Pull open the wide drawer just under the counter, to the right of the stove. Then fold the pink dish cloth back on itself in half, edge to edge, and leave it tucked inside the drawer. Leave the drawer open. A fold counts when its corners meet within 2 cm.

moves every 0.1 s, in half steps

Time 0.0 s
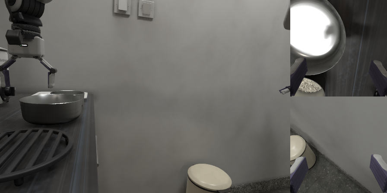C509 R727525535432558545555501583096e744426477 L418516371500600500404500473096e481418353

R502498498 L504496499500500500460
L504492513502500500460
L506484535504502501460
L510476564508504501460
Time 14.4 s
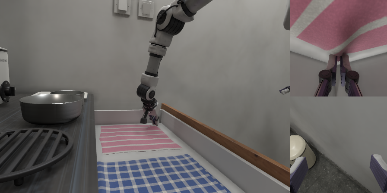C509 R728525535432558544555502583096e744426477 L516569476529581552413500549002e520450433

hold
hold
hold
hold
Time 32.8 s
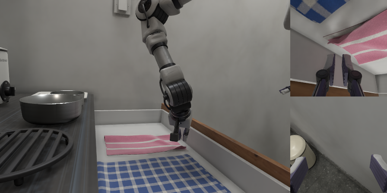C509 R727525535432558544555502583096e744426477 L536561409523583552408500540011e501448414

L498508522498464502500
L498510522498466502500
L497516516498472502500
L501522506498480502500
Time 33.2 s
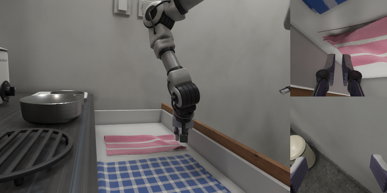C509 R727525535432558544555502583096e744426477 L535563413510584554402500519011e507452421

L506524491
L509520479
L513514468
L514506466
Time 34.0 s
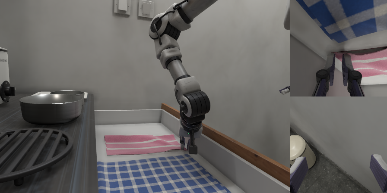C509 R728525535432558544555502583096e744426477 L539568406509584554401500516011e513462420

hold
L499496496
L497476491
L494454485
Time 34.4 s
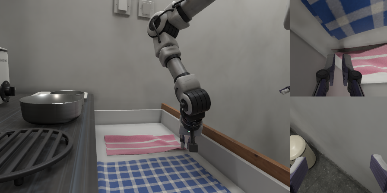C509 R727525535432558544555502583096e744426477 L539565405509584553401500516011e512461420

L492450474
L489460466
L492478476
hold
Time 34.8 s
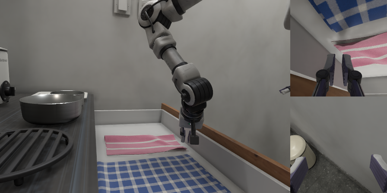C509 R727525535432558544555501583096e744426477 L537558400509584554401500516012e503455414

L500500498
hold
hold
L494490497498508500538
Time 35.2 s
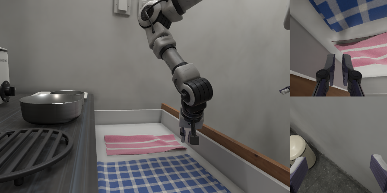C509 R727525535432558544555502583096e744426477 L538558400509584553401500517012e503455414

L487480496496516501500
L479472494493522503500
L477468494491528505500
L475464494491530505500
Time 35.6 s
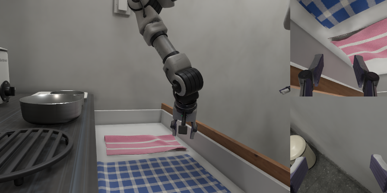C509 R727525535432558544555502583096e744426477 L533552399515587547406498533049e494443406

L475462494491532503500
L475464494491530503500
L479466494491528503500
L483472495491522503500
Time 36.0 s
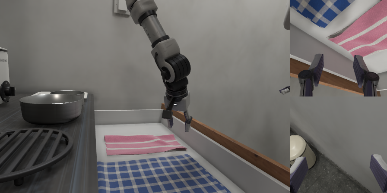C509 R727525535432558544555502583096e744426477 L529546398522590538414499552049e484428389

L488480496494516501500
L494488499498508500500
hold
hold
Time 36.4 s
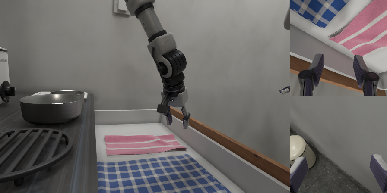C509 R727525535432558544555502583096e744426477 L528544398524591535417500556049e482423381

L498500498500500500500
hold
hold
hold
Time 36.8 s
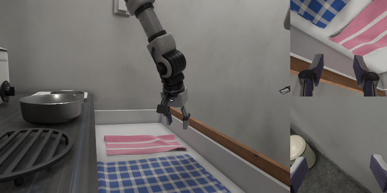C509 R727525535432558544555502583096e744426477 L528544398524591535417500556049e482423381

hold
hold
hold
hold
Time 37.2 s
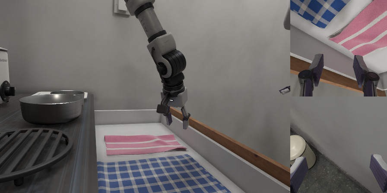C509 R727525535432558544555502583096e744426477 L528544398524591535417500556049e482423381

hold
hold
hold
hold
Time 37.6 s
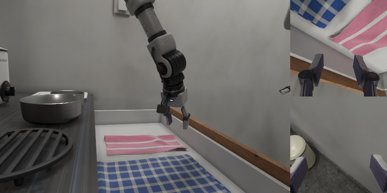C509 R727525535432558544555502583096e744426477 L528544398524591535417500556049e482423381

hold
hold
hold
hold
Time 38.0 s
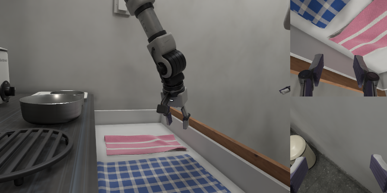C509 R727525535432558544555502583096e744426477 L528544398524591535417500556049e482423381

done
